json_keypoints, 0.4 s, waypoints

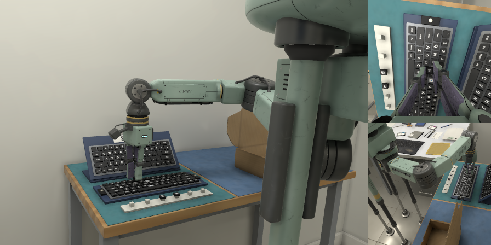R 616 283 37, 0 0 -100, 94 35 0, 15. Camera -260 420 352, 94 -30 -17, -29 -95 5
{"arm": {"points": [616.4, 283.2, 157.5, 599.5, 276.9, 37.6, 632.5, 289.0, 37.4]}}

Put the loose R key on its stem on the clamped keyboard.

{"arm": {"points": [624.5, 284.0, 143.0, 610.7, 280.3, 23.0, 638.4, 287.3, 23.0]}}
